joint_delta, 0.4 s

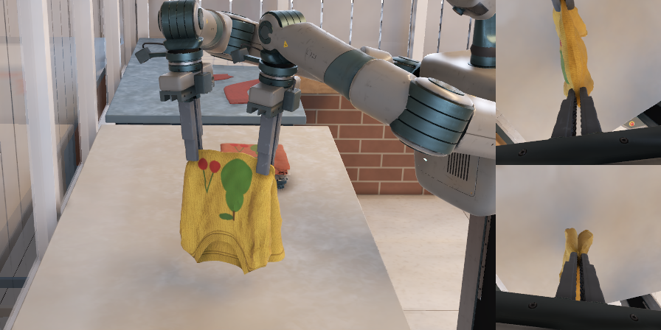R joints 106 23 -84 76 -73 103 -72, 662 -112 255, -6 9 -99, -79 -62 0, 6. L joints 108 19 -82 97 106 -96 29, 569 6 254, 7 -8 -99, -79 -62 0, 7. Torso joints 590. Base. Camera 1246 1284 792, -42 -84 -35, -90 44 2

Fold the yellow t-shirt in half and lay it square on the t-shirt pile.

R512425470411510494346494 L512526487535503505641493
